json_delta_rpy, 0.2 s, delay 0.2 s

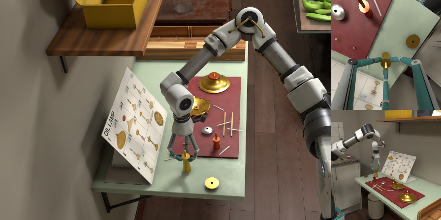R 516 -252 901, 0 0 -100, 11 99 0, 26, tips 0 -19 198, 16 10 199, -17 10 199. Base. Camera 384 891 2134, 12 -75 -65, -99 -8 -10

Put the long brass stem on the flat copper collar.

{"arm": {"position": {"x": -8.1, "y": -39.1, "z": 15.1}, "rotation": {"roll": 0.1, "pitch": 0.0, "yaw": 15.6}, "grip": 0.06}}
